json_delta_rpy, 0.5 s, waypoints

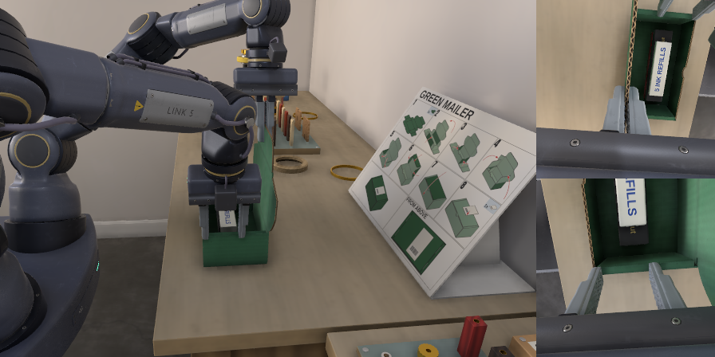R 431 -99 75, 0 22 -98, 100 0 0, 50. L 513 20 205, 0 -17 -98, -100 0 0, 2. Base. Camera 395 -753 445, 15 91 -39, 99 -15 4

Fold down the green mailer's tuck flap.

{"right": {"position": {"x": -0.4, "y": -0.9, "z": -9.1}, "rotation": {"roll": -0.5, "pitch": 0.1, "yaw": 0.0}}, "left": {"position": {"x": -21.6, "y": 0.1, "z": -4.4}, "rotation": {"roll": 0.0, "pitch": -19.0, "yaw": 0.0}, "grip": 0.00}, "base": {"forward": -0.3, "left": 0.0, "turn_left": 0.0}}
